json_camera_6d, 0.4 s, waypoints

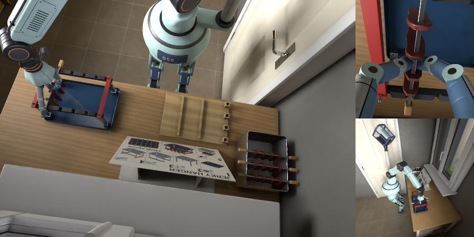R -492 -118 856, -12 37 92, 85 51 -10, 71, tips 0 -10 147, 7 5 147, -97 56 127. Base. Camera 993, 10 -30 -95
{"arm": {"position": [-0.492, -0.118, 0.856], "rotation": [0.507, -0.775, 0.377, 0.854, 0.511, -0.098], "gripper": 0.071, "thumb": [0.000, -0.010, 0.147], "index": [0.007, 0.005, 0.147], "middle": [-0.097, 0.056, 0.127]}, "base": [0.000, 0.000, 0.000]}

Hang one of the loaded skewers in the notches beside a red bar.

{"arm": {"position": [-0.492, -0.115, 0.865], "rotation": [0.507, -0.775, 0.377, 0.854, 0.510, -0.101], "gripper": 0.057, "thumb": [0.000, -0.007, 0.145], "index": [0.003, -0.001, 0.144], "middle": [-0.098, 0.056, 0.126]}, "base": [0.000, 0.000, 0.000]}
